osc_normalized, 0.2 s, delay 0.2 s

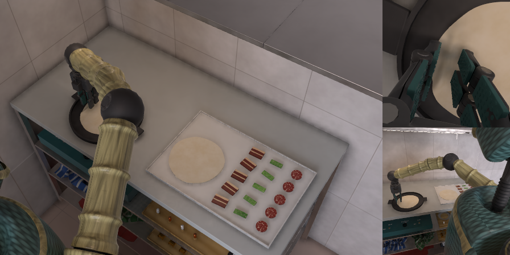R 731 395 42, -1 -1 -100, 5 -100 1, 26. Camera -17 -600 1340, 51 35 -78, 55 -83 -1

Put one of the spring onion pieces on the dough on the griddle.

[-0.036, -0.295, 0.024, 0.002, -0.009, 0.159, 0.40]
